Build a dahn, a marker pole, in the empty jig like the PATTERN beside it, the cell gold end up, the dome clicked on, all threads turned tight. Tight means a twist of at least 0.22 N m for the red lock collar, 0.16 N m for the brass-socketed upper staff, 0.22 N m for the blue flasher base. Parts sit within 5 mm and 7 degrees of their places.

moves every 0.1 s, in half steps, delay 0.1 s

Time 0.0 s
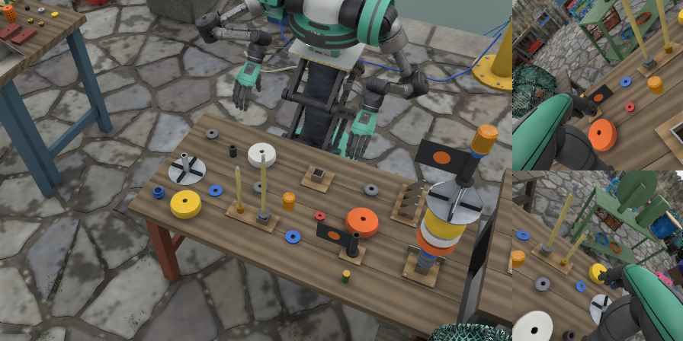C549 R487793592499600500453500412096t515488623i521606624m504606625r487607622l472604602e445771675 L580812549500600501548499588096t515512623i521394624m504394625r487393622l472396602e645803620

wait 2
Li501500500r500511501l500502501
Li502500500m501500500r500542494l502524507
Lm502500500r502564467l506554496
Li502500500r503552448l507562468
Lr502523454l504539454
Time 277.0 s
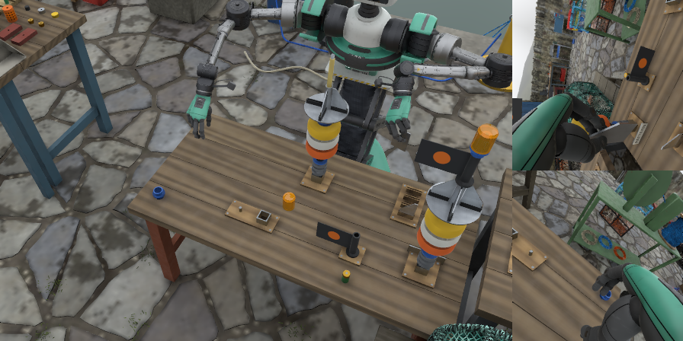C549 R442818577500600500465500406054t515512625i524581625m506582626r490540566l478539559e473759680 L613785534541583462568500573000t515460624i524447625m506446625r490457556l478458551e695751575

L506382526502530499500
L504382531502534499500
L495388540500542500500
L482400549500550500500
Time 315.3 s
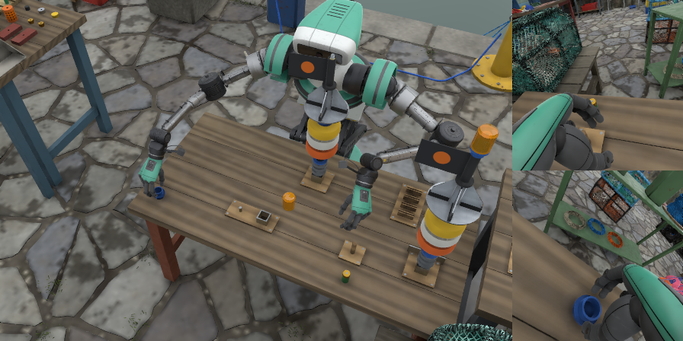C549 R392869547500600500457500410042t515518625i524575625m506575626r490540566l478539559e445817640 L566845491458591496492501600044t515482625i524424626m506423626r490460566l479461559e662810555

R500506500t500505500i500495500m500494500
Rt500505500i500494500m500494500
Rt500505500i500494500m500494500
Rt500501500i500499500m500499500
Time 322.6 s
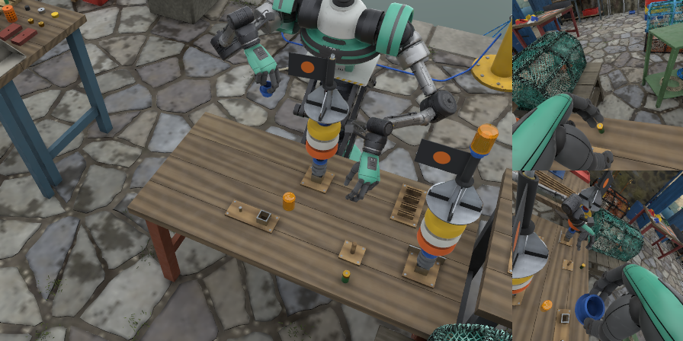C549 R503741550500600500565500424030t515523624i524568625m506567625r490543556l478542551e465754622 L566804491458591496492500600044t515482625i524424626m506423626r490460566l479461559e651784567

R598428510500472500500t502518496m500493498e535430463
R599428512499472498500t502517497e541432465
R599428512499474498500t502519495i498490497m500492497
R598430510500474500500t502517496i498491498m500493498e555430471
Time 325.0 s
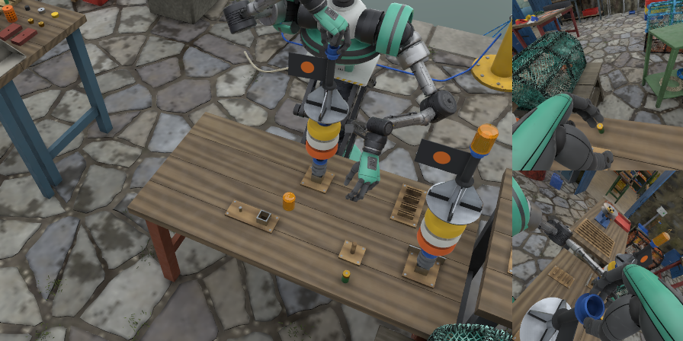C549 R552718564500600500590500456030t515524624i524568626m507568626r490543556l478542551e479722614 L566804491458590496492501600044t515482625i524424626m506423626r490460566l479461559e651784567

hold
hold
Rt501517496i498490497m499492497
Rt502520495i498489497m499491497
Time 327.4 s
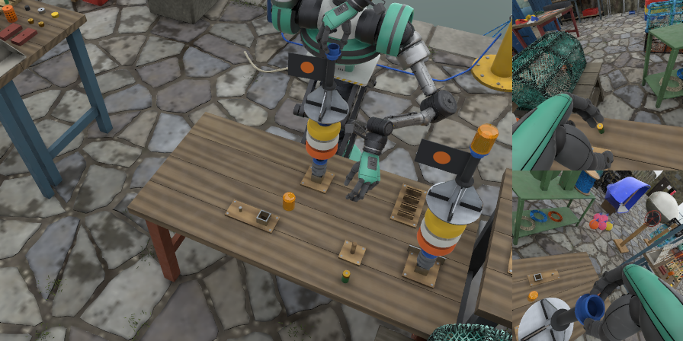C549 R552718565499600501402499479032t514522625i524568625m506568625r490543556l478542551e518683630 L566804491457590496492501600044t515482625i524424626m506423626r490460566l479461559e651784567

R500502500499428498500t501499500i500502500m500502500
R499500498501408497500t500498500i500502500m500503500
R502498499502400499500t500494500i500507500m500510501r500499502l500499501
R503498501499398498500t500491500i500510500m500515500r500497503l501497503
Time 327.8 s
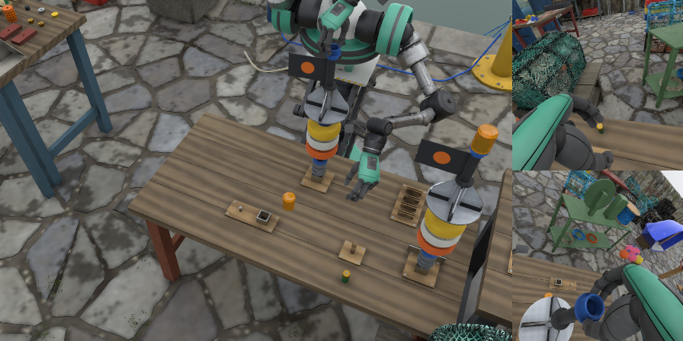C549 R552719565500600501434500425038t515519625i524572625m506571625r490542556l478541551e500686632 L566804491458590496492501600044t515482625i524424626m506423626r490460566l479461559e651784567

R503498501499398498500t500494500i500508500m500514500r500498506l501498505
R500496500499398498500m500505500r500499504
R500496500499398498500m500499500r500500503
R500498500501398497500r500500502l500501503
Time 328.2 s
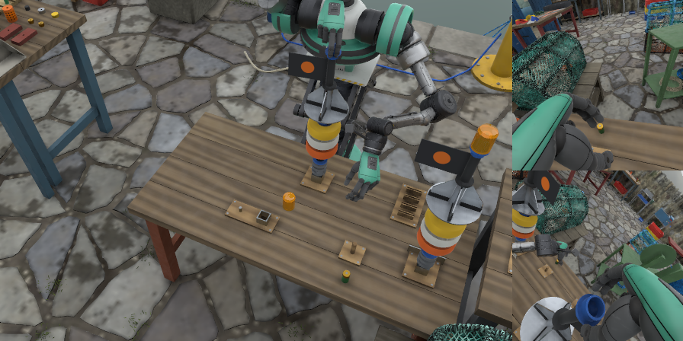C549 R552718565499600500494500400053t515513625i524580625m506583625r490540561l479539556e485693631 L566804491458590496492501600044t515482625i524424626m506423626r490460566l479461559e651784567

R500500500502398499500r500500502e453566476
R498500501499398498500r500500502l500500503
R498500501499398498500t500504500i500496500m500496500r500500503
R498500501502398499500t500505500i500495500m500495500
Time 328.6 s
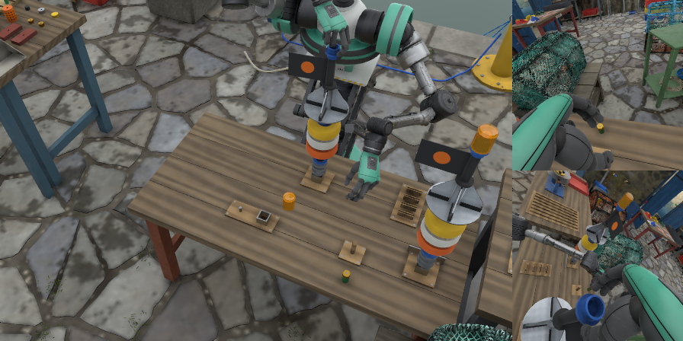C549 R552718565500600500565500424052t515513625i524580625m506581625r490540564l479540559e475707626 L566804491458590496492501600044t515482625i524424626m506423626r490460566l479461559e651784567

R500500500502398499500t500505500i500495500m500495500e526544449
R500500500500398500500t500504500i500495500m500495500
R500500500500402500500t500504500i500495500m500495500
R500502500500410500500t500505500i500495500m500495500e565506455
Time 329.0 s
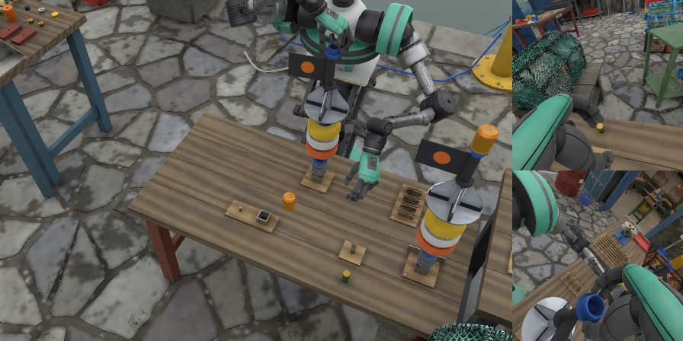C549 R552718565500600500600500498039t515519625i524573625m506574625r490540566l479539559e483718612 L566804491458591496492501600044t515482625i524424626m506423626r490460566l479461559e651784567

R500502500500428500500t500505500i500495500m500495500e553486476
R501500502500462500500t500505500i500494500m500495500
R499498503500488500500t500502500i500499500m500495500
Ri500498500m501499500
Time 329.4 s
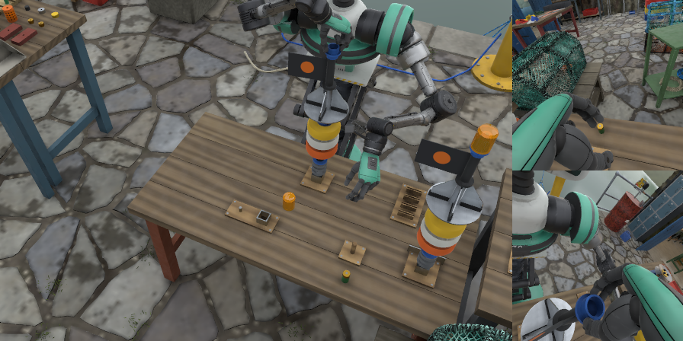C549 R552718565500600501595500531032t515522625i524569626m506569626r490540566l479539559e490717609 L566804491458590496492500600044t515482625i524424626m506423626r490460566l479461559e651784567

Rt500510498i499495499m500498499r500500499
Rt501516496i499491498m500495498r500500497l500500497
Rt501519495i499490497m500492497l501500497
Rr500500497
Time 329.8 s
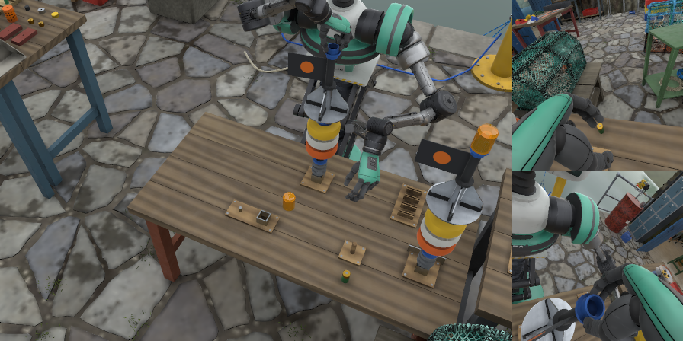C549 R552718565500600501595500532030t515524625i524569626m506568625r491540563l479539557e491717609 L566804491458590496492500600044t515482625i524424626m506423626r490460566l479461559e651784567

Rt501518495i498489497m500491497r500500497l501501498
Rl500500498
Rr500500497l500500498
Rr499500497l500500498
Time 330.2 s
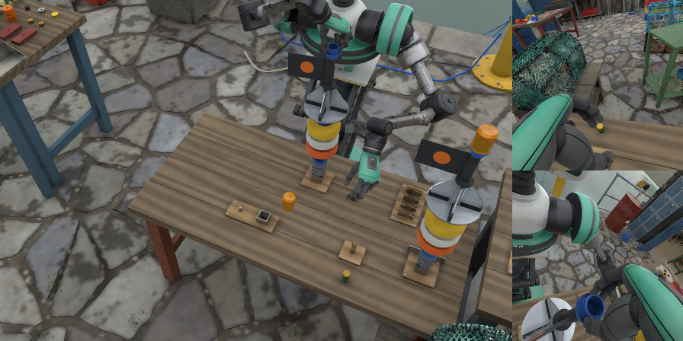C549 R552718565500600501595500531029t515524624i524569626m506568625r491540561l479540555e490717609 L566804491458590496492500600044t515482625i524424626m506423626r490460566l479461559e651784567

hold
Rr500501498l500501498
hold
hold
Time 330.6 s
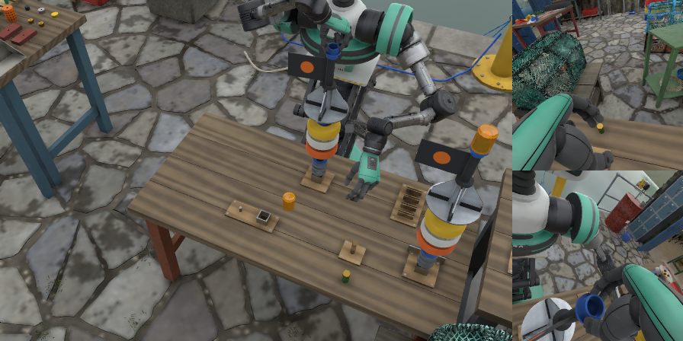C549 R552718565500600501595500532029t515524624i524569626m506568625r490540558l479541553e490717609 L566804491458590496492500600044t515482625i524424626m506423626r490460566l479461559e651784567

Rr499501499l500501499
hold
R500498500498524501500
R500498500498554501500r500501499l500500499
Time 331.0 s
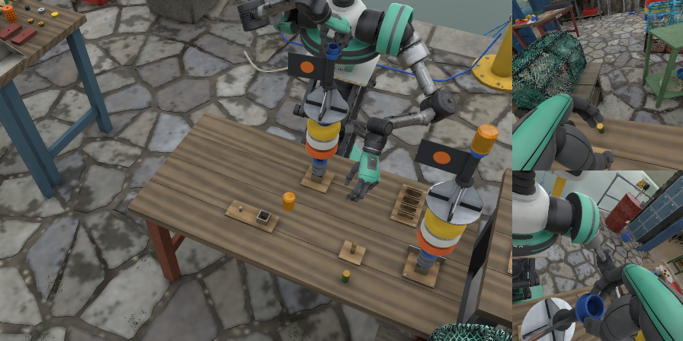C549 R552718565500600501596500530029t515524624i524569626m506568625r490541557l478542552e490717609 L566804491458590496492500600044t515482625i524424626m506423626r490460566l479461559e651784567

R498498501500580500500e438484546
R498498501500594500500
R498498501500600500500
R501498502500602500500
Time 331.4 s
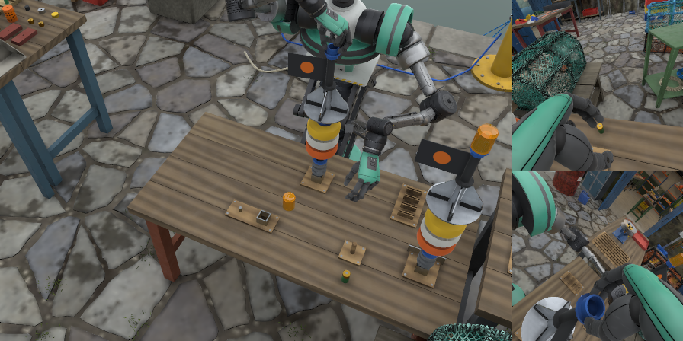C549 R551719565500600501592501461029t514524624i524569625m506568625r490542556l478542551e477713620 L566804491458590496492500600044t515482625i524424626m506423626r490460566l479461559e651784567

R500498500500604500500e482444562
R500498500498604501500t503518496r500501500
R498498501498602501500
R500498500500602500500e540432536
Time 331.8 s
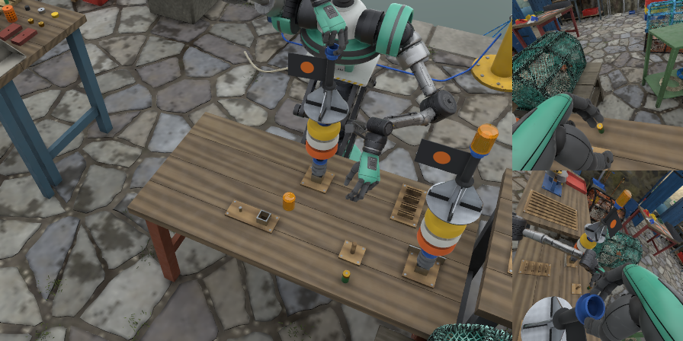C549 R552719565500600500548500412029t515524624i524569625m506568625r490543556l478542551e475704630 L566804491458590496492500600044t515482625i524424626m506423626r490460566l479461559e651784567

R500498500500602500500
R500500500501602502500
R500500500501604502500e588444508
R500500500500604500500
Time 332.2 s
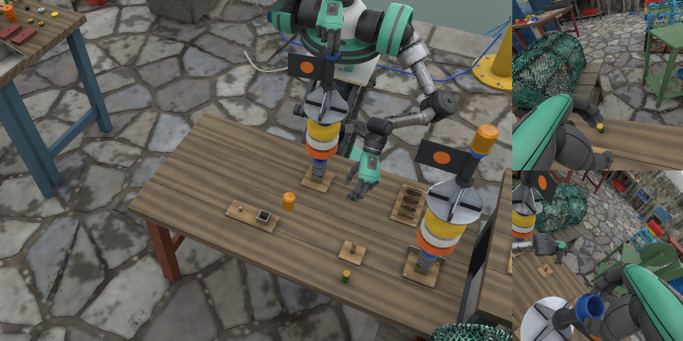C549 R551719565500600501474501403029t515524625i524568625m506568625r490543556l478541551e486690635 L566804491458590496492501600044t515482625i524424626m506423626r490460566l479461559e651784567

R500500500498602501500t503519495i499490498
R500500500501602502500e601478484
R500500500501594502500e589496472
R501500502500582500500t503517496i499491498
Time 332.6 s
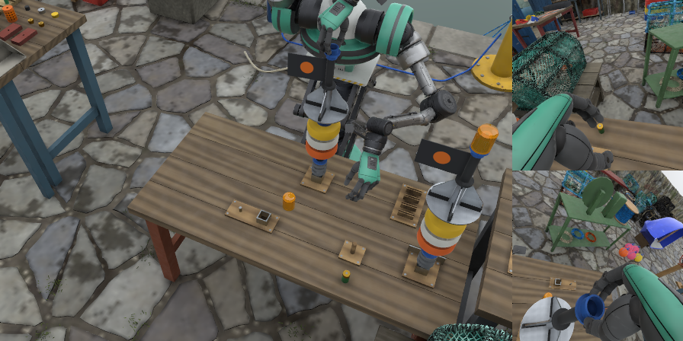C549 R551718565500600500414500449029t515524625i524568626m506568625r490543556l478541551e507683634 L566804491458590496492501600044t515482625i524424626m506423626r490460566l479461559e651784567

R500500500500556500500t501508499i499496499m500497499e552506483
R498500501500526500500t500499500i499500500m500501500
R498500501500484500500t500499500i500501500e483502497
R500500500500444500500t500499500i500502500m500502500e441508498
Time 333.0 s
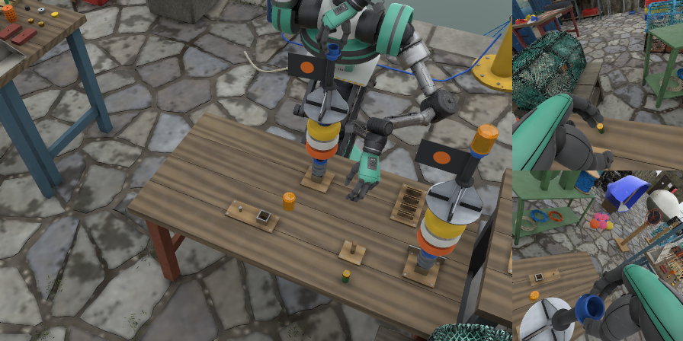C549 R551718565500600500402500479032t515522625i524569626m506569625r490543556l478541551e518683630 L566804491458590496492500600044t515482625i524424626m506423626r490460566l479461559e651784567

R500500500500416500500t500499500i500503500m500502500
R498500501500404500500t500497500i500504500m500504500
R501498502500400500500t500494499i500507500m500507500r500498503l501499504
R503498501499398498500t500494499r500497504l500499503
